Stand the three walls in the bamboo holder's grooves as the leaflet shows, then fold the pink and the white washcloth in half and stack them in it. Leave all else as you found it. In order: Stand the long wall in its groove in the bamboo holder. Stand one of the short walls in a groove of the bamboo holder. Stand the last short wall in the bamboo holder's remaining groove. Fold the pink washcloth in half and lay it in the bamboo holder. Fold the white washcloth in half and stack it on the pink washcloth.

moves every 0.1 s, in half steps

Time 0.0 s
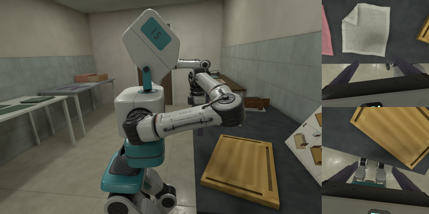C518 R539591443500600500497500400128e547542370 L574587543500600500498500400128e503520569

hold
hold
R500502500e502498499 L500502500e501496502
Re502494499 Le501492504
Re501492497 Le501488504
Re503490497 Le501484504
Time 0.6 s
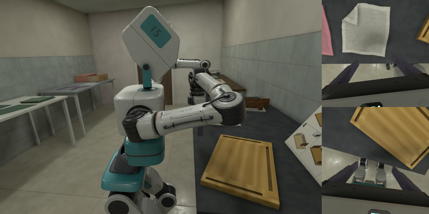C518 R539591443500600499497499400128e547541370 L574588543500600500498500400128e504518569

Re503486497 Le502480506
Re503484497 Le504476505
R500502500e503484497 Le504474505
Re503484497 Le505474507
Re503482497 Le505472507
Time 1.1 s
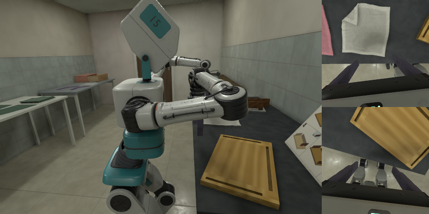C518 R539591443500600499497499400128e548536369 L574588543500600500498500400128e505512571

Re503482497 Le507472506
Re503482497 Le506470504
Re503480497 Le506470504
R500500500e501480497 Le508472504
Re502482499 Le508474504
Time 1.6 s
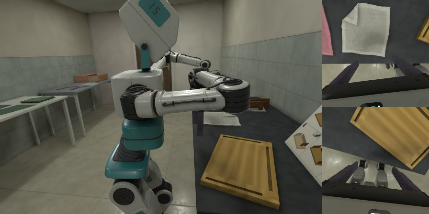C518 R539591443500600499497499400128e549531369 L574588543500600500498500400128e507504572

Re502486499 L500500500e507476502
R500498500e502488499 Le505480502
Re500490500 Le504484500
Re500492500 L500498500e503488501
Le502492499
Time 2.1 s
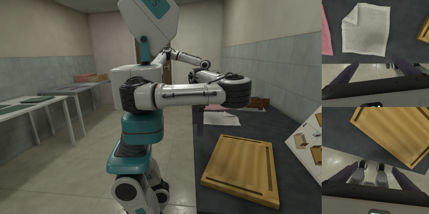C518 R539591443500600499497499400128e549528369 L574588543500600500498500400128e508498572

hold
hold
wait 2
B500500504
B500500512
B500500522
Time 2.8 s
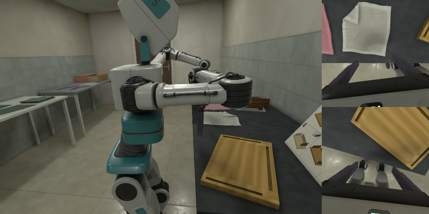C518 R539591444500600500499500400128e550528370 L573588545500600500499500400128e506498573

L499500503 B500500532
B500500541
R499500503 B500500549
B500500556
L498500501 B500500563
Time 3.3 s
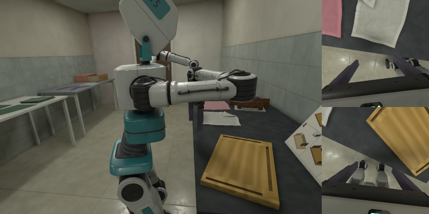C518 R539591457500600500515500401128e562528386 L555588562500600500516500401128e485498578

B500500568
B500500573
B500500576
B500500578
L498498501 B500500580
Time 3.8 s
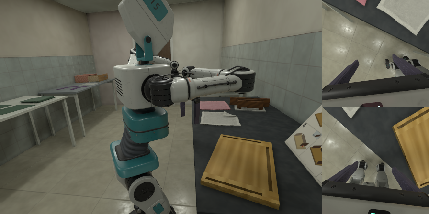C518 R534591478501600500542499409128e576528416 L520588583500600500543500410128e448498579

B500500580
B500500578
B500500576
B500500573
B500500568
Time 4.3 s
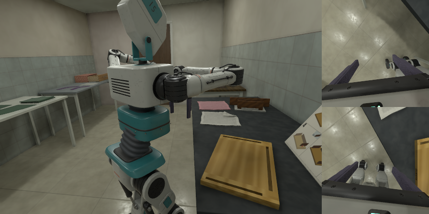C518 R523591497501600500567499426128e581528450 L478587594500600500567500426128e410498569

B500500562
L502500499 B500500555
B500500548
L503500501 B500500540
B500500532
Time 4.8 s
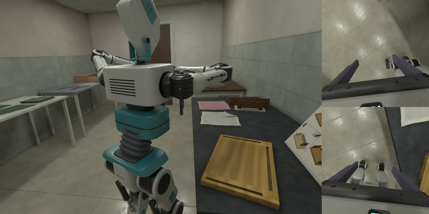C518 R512591508501600500580499440128e578528474 L451587594500600500580500440128e388498556

B500500522
B500500512
R502500499 L502500499 B501500505
B508500505
B518500511
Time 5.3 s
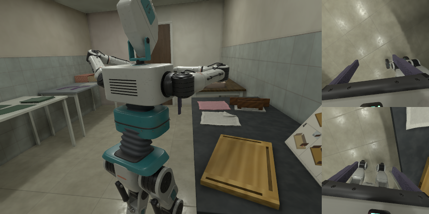C518 R509591511501600500583500445128e578528481 L443587594500600500584500445128e383498553

B528500518
L501502504 B537501525
B546502531
L498502501 B553502535
B559502539
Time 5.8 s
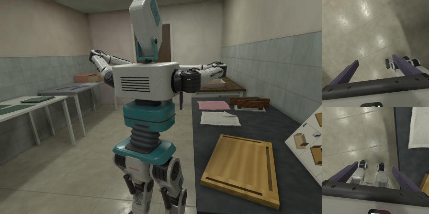C518 R514591534501600500589500454128e585528511 L439587610500600500589500454128e384498564

B563502542
B566502544
B567503544
B566503544
B564503543
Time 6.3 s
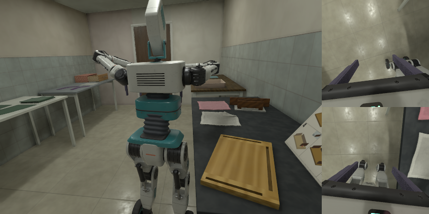C518 R517591574501600500595500469128e591528562 L431588635500600500595500469128e384498580

B560502540
B555502536
B549502532
B541501527
L500498500 B532500522
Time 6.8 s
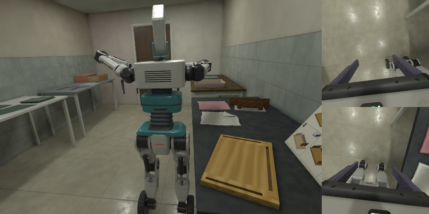C518 R514591605501600500598499482128e589528603 L420588655500600500598500482128e381498594

B522500515
R501498497 L502498499 B512500508
hold
hold
hold
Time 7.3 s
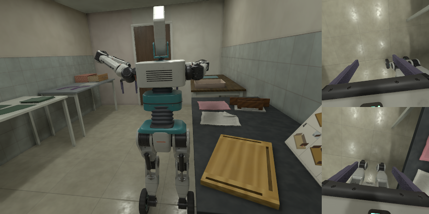C518 R513591611501600500599499485128e588528612 L418587659500600500599500485128e381498597

hold
hold
R511500500500504500460 L499500498
R523498500500508500460 L498502494500502500500
R543498501502512499460 L497502492500504500500
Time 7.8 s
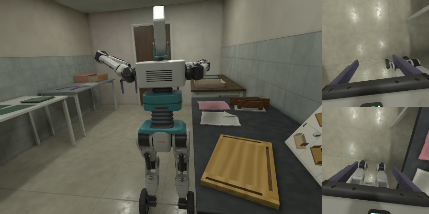C518 R516591611500600500598500482128e590528611 L418588658500600500599500485128e381498597

R561496503504516499500 L494504489500506500500
R581496506504524499460 L493504486500508500500
R596496507504528499460 L491504482500508500500
R605494506503530497460 L490506480500508500500
R609494506503532497472 L490506480500510500500
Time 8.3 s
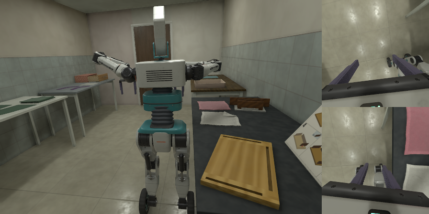C518 R538590613502600504592500460045e611528597 L416589654500600500597500478128e377500593

R611494506503534497500 L489508481500510500500
R611494506503532497500 L489508481500510500500
R611494506503532497500e556496409 L490506480498510501500
R611494506502534495500 L489506481498510501500
R611494506504532494500 L490506480500508500500
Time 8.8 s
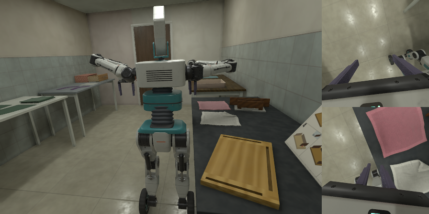C518 R566588614505600506577500436036e629528571 L413590649500600500595500469128e373504588

R611496506504532494500 L490506480500510500500
R611494506502532495500 L489506481500510500500
R611494506502532495500 L489506481500510500500
R611494506502532495500 L489508481498508501500
R611494506502534495500 L490508480499510503500
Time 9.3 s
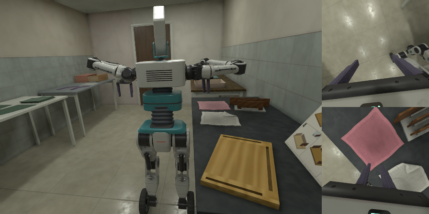C518 R599586616510599506551500414036e635530550 L410592644500600500592500460128e368511582

R611494506502534493500 L490506480501510502500
R610494504502532493500 L489506481500510500500
R610492504502532495500 L489506481500508500500
R610494504502532495500 L490508480500510500500
R611494506502532493500 L490506480498510501500
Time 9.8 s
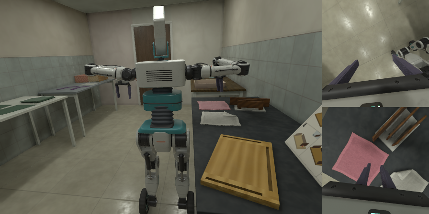C518 R630585616516599503522500402036e636531542 L407594638500600501587500451128e364523576

R611494506502532493500 L490506480498510501500e495614487
R610494504502532493500 L490508480500510500500e501622487
R610494504500532494500e498498518 L488510479500510500500e507590485
R611494506500532494500 L487508477499510503500
R609492506499532492500 L489504481499508503500
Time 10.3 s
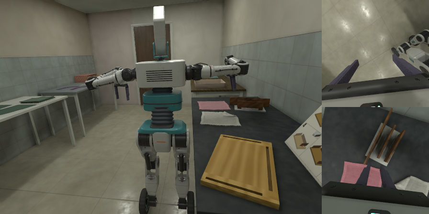C518 R661583617520598498491500400036e636530545 L404596633500600501582500443128e365548572

R606494505499532492500 L489506481498508501500e505528483
R600494506500530494500 L491506482500508500500e504522482
R588494506500524494500 L492506484500508500500e499510479
R570496506500520494500 L493506486500506500500e501506485
R549496505500514494500 L495504491498504501500e498500490
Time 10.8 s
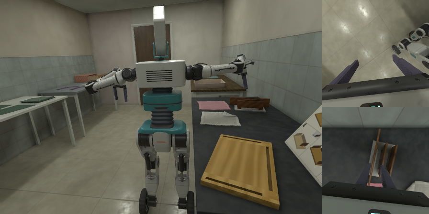C518 R686582617522597491465499406036e634528559 L402598628500600500578500437128e365554567

R530496506500508496500 L496502495e496490495
R515498505 L499500498500502500500
hold
hold
hold
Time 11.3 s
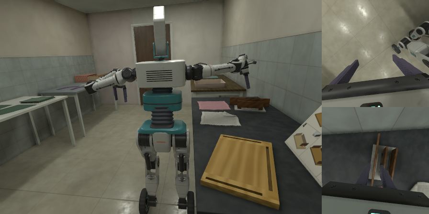C518 R690581618523597490462500408036e633528563 L402598628500600500577500436128e365553566

R498510501
R498524501
R496544501
R494560502
R496570500
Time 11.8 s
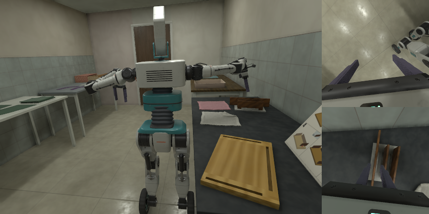C518 R689590618524597490462500408036e633531562 L402598628500600500577500436128e365553566

R496574500
R498570501
R498562501
R498552501502498499500
R500542500
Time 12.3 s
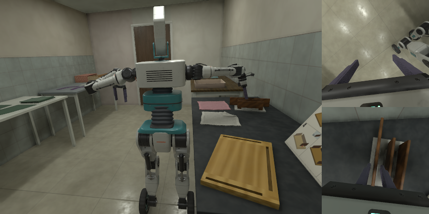C518 R689608618524597490462500407036e633536561 L402598628500600500577500436128e365553566

R500528500
R500518500
R500508500
hold
hold
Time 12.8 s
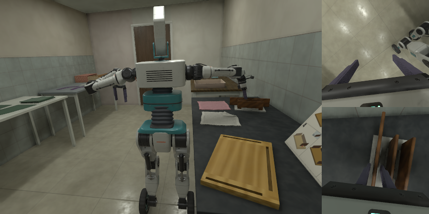C518 R689613618524597491463500407036e633538561 L402598628500600500577500436128e365553566

hold
hold
R500500500500500500464
hold
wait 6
R500494500
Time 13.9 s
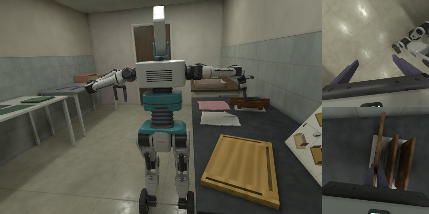C518 R689613618524597491463500407010e633538561 L402598628500600500577500436128e365553566

R500488500
R502476499
R500462500
R498446501
R493436505
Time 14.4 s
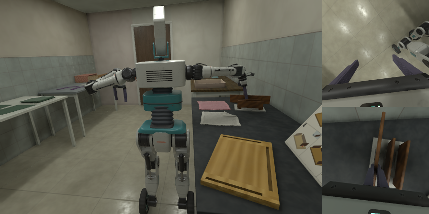C518 R689606618524597491463500407010e633535560 L402598628500600500577500436128e365553566

R483434511
R470440517
R455452527500498500500e498480505 Le500498500
R437464536500496500500
R420476544
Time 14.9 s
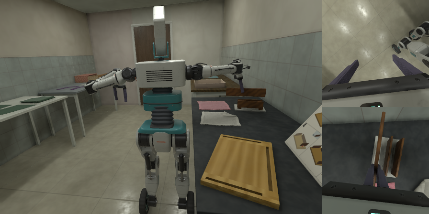C518 R681591623524597491463501407010e633531560 L402598628500600500577500436128e365553566

R412486550498496501500
R409492553
R406494552501496502500
R406494552501494502500
R406492552
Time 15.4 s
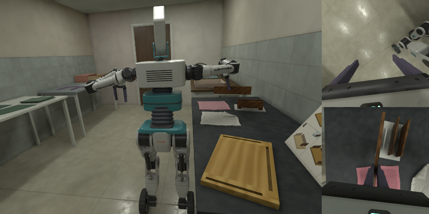C518 R654588638524597492467500405010e630530569 L402598628500600500577500436128e365553566

R407492554500496500500
R407492554500496500500
R406492552500496500500
R406492552500496500500
R407492554500496500500
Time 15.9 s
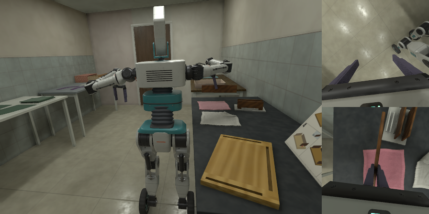C518 R628586653525597492471500404010e622530584 L402598628500600500577500436128e365553566

R406492552501496502500e455492557
R406492552503494501500e452486554
R409494553502494499500e444488555
R410492550500496500500e435496560
R416492548500496500500e436496552
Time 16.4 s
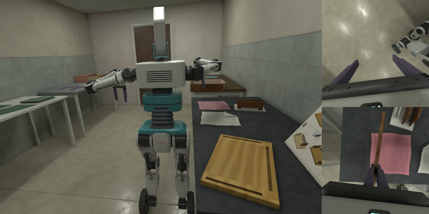C518 R602584667525597493475500403010e607528600 L401598628500600500577500436128e365553566

R428496542
R442496532502498499500
R460496524502498499500
R476496515
R488498507
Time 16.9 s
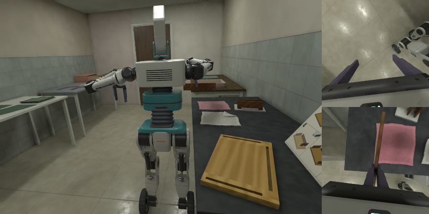C518 R588583676525597494476501403010e595527608 L402598628500600500577500436128e365552566

R496498501
hold
hold
hold
hold
B499500497
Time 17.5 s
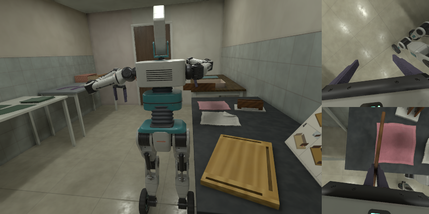C518 R588583676525597495477501403010e595527609 L402598628500600500577500436128e365552566

B499500492
B500500486
B501500480
B500500474
B500500469
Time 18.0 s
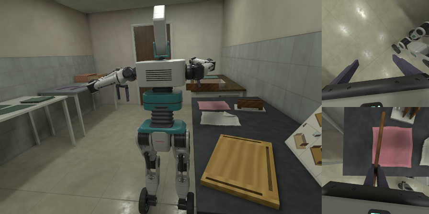C518 R596583670525597493471501404010e599527602 L407598633500600500573500432128e367552574

R501498497 B500500463
B500500458
R502500499498500501500 L501500502 B500500453
B500500449
B500500444
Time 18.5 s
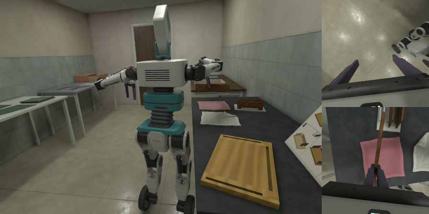C518 R617583651523597489455500411010e608527585 L425598647500600500560500420128e375552595

B500500440
R502498499 L502500499 B500500436
B500500432
B500500428
R499498498 B500500426
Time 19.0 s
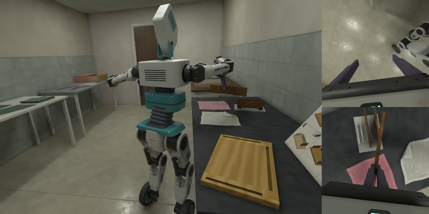C518 R642583618519597483434500425010e617526555 L455598661500600500539500408128e393552624

B500500423
B500500421
B500500419
B500500418
B500500416
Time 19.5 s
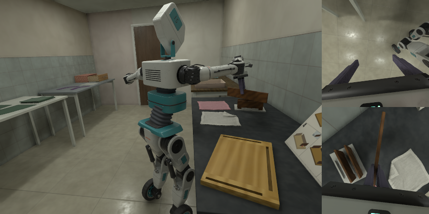C518 R658583575514597479416500445010e617526518 L490598668500600500512500401128e424552651

B500500416
B500500416
B500500416
B500500416
B500500417
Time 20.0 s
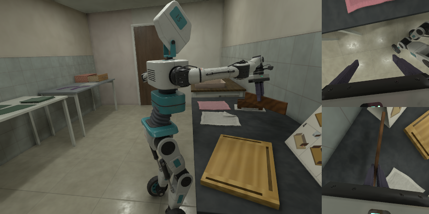C518 R662583516506597475402500478010e605526480 L537598662500600500477500403128e465551668

B500500418
B500500420
B500500422
B500500425
B500500428
